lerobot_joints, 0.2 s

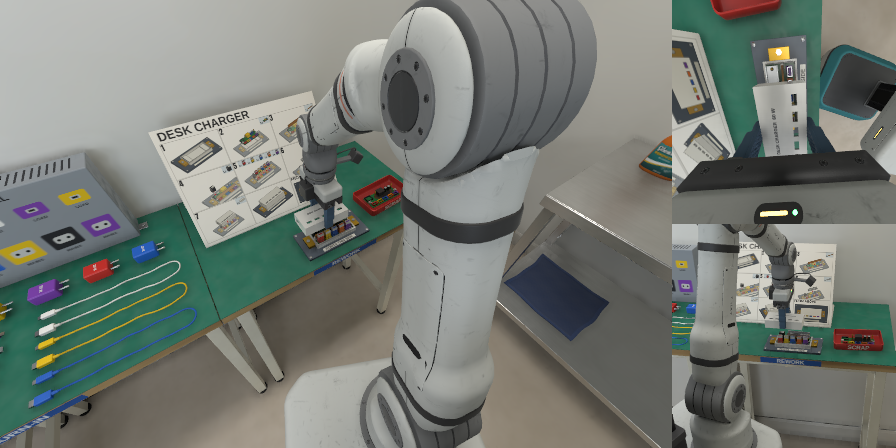R joints -13 11 117 1 51 -101, 482 97 897, 2 1 -100, -92 -40 -2, 57. Torso joints 360. Camera 2 137 1390, 66 -11 -74, -16 -99 0
{"j1.pos": -12.7, "j2.pos": 10.8, "j3.pos": 116.8, "j4.pos": 0.5, "j5.pos": 51.3, "j6.pos": -100.9, "grip.pos": 52, "t1.pos": 359.8}

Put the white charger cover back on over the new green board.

{"j1.pos": -9.7, "j2.pos": 11.5, "j3.pos": 115.9, "j4.pos": 0.1, "j5.pos": 51.4, "j6.pos": -103.7, "grip.pos": 43, "t1.pos": 359.8}
